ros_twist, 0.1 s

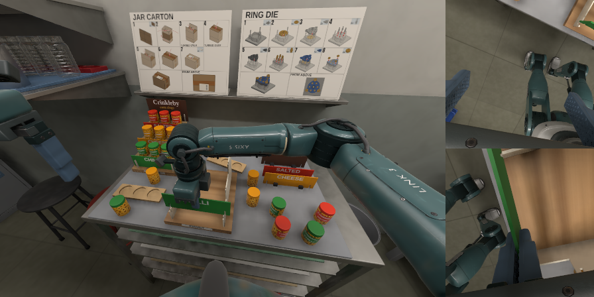R 374 62 124, 0 -1 -100, 98 -20 0, 2. L 296 294 331, 0 0 -100, 0 -100 0, 110. Base. Head -2 36. Camera 117 -3 499, 81 -3 -59, -4 -100 0

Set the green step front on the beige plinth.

right_twist: {linear: {x: -0.008, y: 0.003, z: -0.012}, angular: {x: 0.00, y: 0.00, z: 0.00}}
right_gripper: {position: 0.000}
left_twist: {linear: {x: 0.000, y: 0.000, z: 0.000}, angular: {x: 0.00, y: 0.00, z: 0.00}}
left_gripper: {position: 0.110}
cmd_vel: {linear: {x: 0.000, y: 0.000}, angular: {z: 0.00}}
head: {pan: 0.00, tilt: 0.00}
